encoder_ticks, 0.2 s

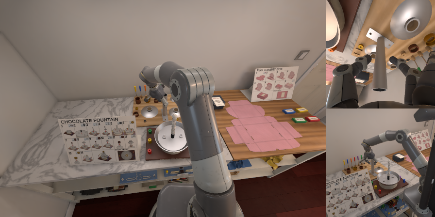R joints -19 38 9 81 -49 70 -18, 690 196 167, 22 -27 -94, 77 64 0, 50, tips 0 -38 176, 30 125 157, 0 35 178, -30 125 157. Torso joints 771. Base. Camera 21 160 782, 70 3 -71, 4 -100 0
1827,2476,2148,2973,1494,2849,1841,50,0,-38,176,30,125,157,0,35,178,-30,125,157,771,0,0,2048

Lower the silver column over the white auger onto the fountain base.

1837,2487,2146,2970,1497,2834,1839,50,0,-37,176,30,126,156,0,35,178,-30,125,157,771,0,0,2048
